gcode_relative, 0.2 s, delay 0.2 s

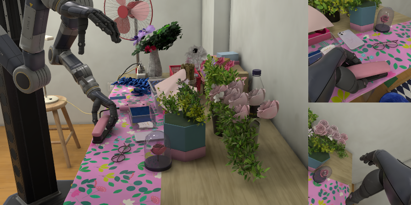R 544 -18 375, 34 2 -94, 80 52 30, 96, tips 15 -12 123, 21 106 124, 4 106 125, -13 107 122, -28 104 102. L 353 98 37, 35 -47 -81, -80 -60 0, 26, tips 15 -25 124, 21 -68 125, 4 -64 125, -12 -65 122, -28 -67 109. Camera 1381 -586 547, -69 64 -33, 69 73 -4

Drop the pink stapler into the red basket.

T2 G91 G1 X0.0 Y0.0 Z0.0 A0.0 B0.0 C0.0 S20.0
T2 M100 (thumb) 0.1 0.9 0.1
T2 M100 (index) 0.0 2.4 0.0
T2 M100 (middle) 0.0 -1.9 -0.6
T2 M100 (ring) 0.0 1.6 0.0
